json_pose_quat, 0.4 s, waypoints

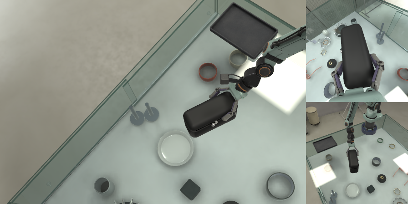R 273 -369 89, 67 -27 -70, -39 -92 -2, 70. Camera 602 -122 1256, -17 -33 -93, -66 74 -15
{"arm": {"position": [0.273, -0.369, 0.089], "rotation": [0.069, 0.902, -0.188, 0.383], "gripper": 0.070}}

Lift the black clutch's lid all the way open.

{"arm": {"position": [0.275, -0.363, 0.084], "rotation": [-0.024, 0.889, -0.226, 0.396], "gripper": 0.059}}
